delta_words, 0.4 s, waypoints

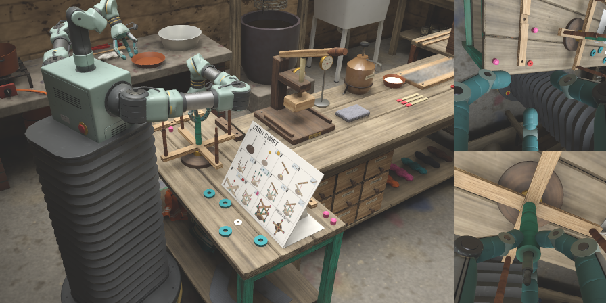R -129 993 1719, -3 100 -3, 40 -1 -92, 17, tips 0 -17 145, 12 8 146, -16 9 146. L -471 864 2106, 40 83 -39, 84 -50 -21, 50, tips 0 33 147, 29 -16 146, -29 -17 146. Base. Camera 1959, 0 56 83, 100 1 0

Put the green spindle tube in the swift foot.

R down 4 near 1 tipaway 0 open 3t499525485i467484473m537481469 L right 0 tipaway 0 open 1t500500500i501500500m499499501 B500500500
